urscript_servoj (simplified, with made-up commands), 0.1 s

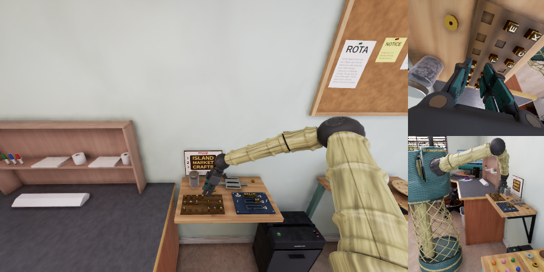R joints 118 45 39 106 -61 -39 -38, 738 -208 76, 8 36 -93, -97 25 1, 27. Torso joints 716. Base. Camera 140 -25 728, 88 -24 -41, -26 -96 0
servoj([2.0552, 0.7831, 0.6887, 1.8519, -1.0645, -0.6740, -0.6601])
rq_move(194)
set_torso([0.716])
set_base([0.000, 0.000, 0.0000])

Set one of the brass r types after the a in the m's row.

servoj([2.0252, 0.7001, 0.7140, 1.8181, -1.0515, -0.6431, -0.6145])
set_torso([0.715])
set_base([0.000, 0.000, -0.0003])
